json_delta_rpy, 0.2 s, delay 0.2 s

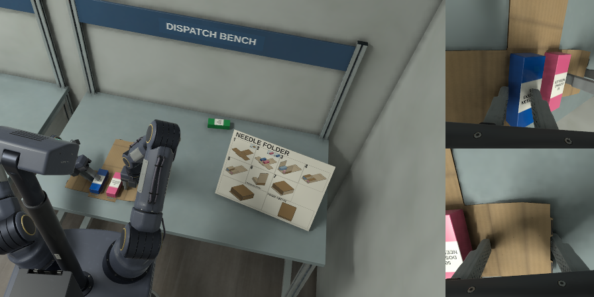R 422 -104 17, 1 5 -100, -16 -99 -5, 80. L 451 76 30, -10 -63 -77, -13 -76 64, 30. Base. Camera -514 -381 1462, 64 -4 -77, 3 -100 8

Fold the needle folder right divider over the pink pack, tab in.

{"right": {"position": {"x": 0.9, "y": 7.5, "z": 18.4}}}
